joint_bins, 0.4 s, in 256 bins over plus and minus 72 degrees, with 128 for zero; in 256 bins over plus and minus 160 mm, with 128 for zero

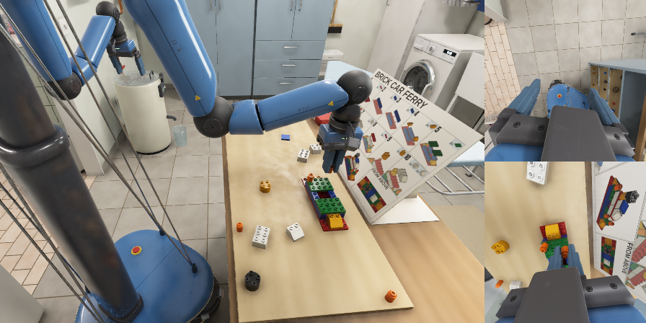R joints 58 14 96 0 -110 -94, 308 -585 93, 0 0 -100, 59 -81 0, 14. L joints 15 -3 129 0 -114 5, 412 304 160, 21 6 -98, 34 -94 2, 94. Torso joints 781. Base. Camera -294 -650 531, 69 39 -61, 51 -86 2

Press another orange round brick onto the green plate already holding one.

128 128 128 128 128 129 1 128 128 128 128 128 128 255 128 128 128 128
